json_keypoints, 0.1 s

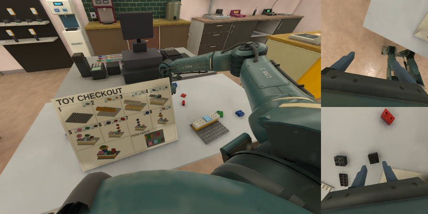R 530 -304 59, 0 0 -100, -97 -25 0, 45. L 261 400 247, 0 0 -100, 0 -100 0, 110. Base. Head -29 45. Camera 101 -39 503, 62 -34 -70, -48 -88 0
{"right": {"points": [529.4, -304.5, 179.4, 561.3, -296.3, 59.5, 498.5, -312.5, 59.3]}, "left": {"points": [260.8, 399.3, 367.4, 261.0, 334.6, 247.2, 261.0, 464.6, 247.6]}, "base": [0.0, 0.0, 0.000], "head": [-0.499, 0.780]}

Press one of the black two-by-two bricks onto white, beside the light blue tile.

{"right": {"points": [529.9, -304.6, 179.2, 561.7, -296.4, 59.4, 498.9, -312.5, 59.1]}, "left": {"points": [260.8, 399.4, 367.5, 261.0, 334.7, 247.3, 261.0, 464.7, 247.7]}, "base": [0.1, 0.1, 0.000], "head": [-0.497, 0.779]}
